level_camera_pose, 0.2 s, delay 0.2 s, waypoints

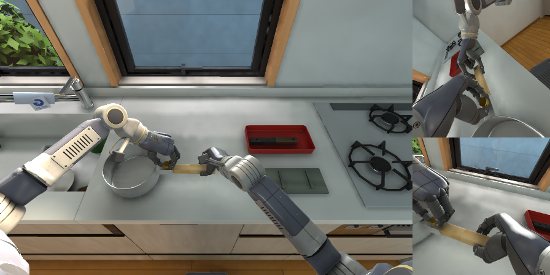R -10 609 367, -48 88 2, 3 -1 100, 23, tips 15 28 124, 24 66 125, 6 66 125, -10 43 56, -22 42 51. L -136 582 369, 0 100 0, -100 0 -5, 16, tips 16 -32 124, 24 -63 125, 6 -62 125, -10 -41 57, -22 -41 53. Base. Camera 670, 0 77 64, 100 0 0
R497652342452588502503499600023t500500500i500500500m500500500r500500500l500500500 L466645342500600500400500495016t500500500i500500500m500500500r500500500l500500500 B500500500

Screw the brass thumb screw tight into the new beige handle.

R498652342451587502502499600008t502521493i500491498m500488496 L467645342500600500438500578001t501483494i498509497m500508497
